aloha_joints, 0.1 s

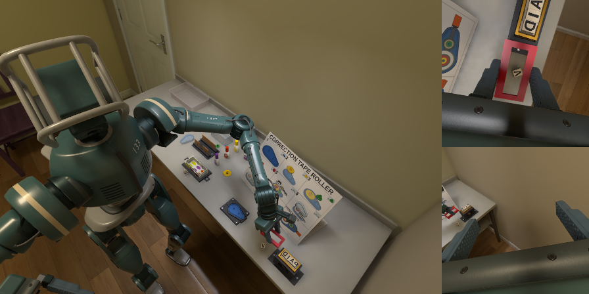R joints 12 84 39 128 -82 69 6, 398 -308 553, 84 38 -40, 48 -85 22, 110. L joints 71 45 -85 90 64 -66 -142, 561 221 126, 33 -6 -94, -19 -98 -1, 43. Torso joints 470. Base. Camera 617 -203 1020, -39 56 -73, 82 57 0
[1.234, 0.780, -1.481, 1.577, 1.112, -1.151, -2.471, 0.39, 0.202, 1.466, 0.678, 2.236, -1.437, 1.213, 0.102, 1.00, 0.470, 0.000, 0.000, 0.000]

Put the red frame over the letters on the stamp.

[1.280, 0.607, -1.460, 1.276, 1.226, -1.185, -2.677, 0.30, 0.202, 1.465, 0.679, 2.236, -1.436, 1.213, 0.101, 1.00, 0.470, 0.000, 0.000, 0.000]
